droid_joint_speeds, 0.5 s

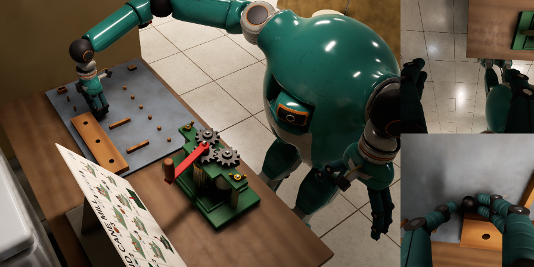R joints 80 80 -68 73 95 -78 -90, 541 -476 31, 0 0 -100, -20 98 0, 32, tips 0 -25 145, 12 24 147, -12 24 147. L joints -2 114 55 118 -55 104 -42, 323 332 306, 0 0 -100, 0 -100 0, 126, tips 0 75 145, 12 -74 147, -12 -74 147. Torso joints 426. Base. Camera 803 507 928, -40 -56 -73, -83 56 2

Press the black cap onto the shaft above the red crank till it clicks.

[0.00, 0.00, 0.00, 0.00, 0.00, 0.00, 0.00, 0.83, 0.000, 0.008, 0.000, 0.000, -0.010, 0.000, 0.000, -0.012, 0.000, 0.00, 0.00, 0.00, 0.00, 0.00, 0.00, 0.00, 0.00, 0.000, 0.000, 0.000, 0.000, 0.000, 0.000, 0.000, 0.000, 0.000, 0.000, 0.000, 0.000, 0.000]
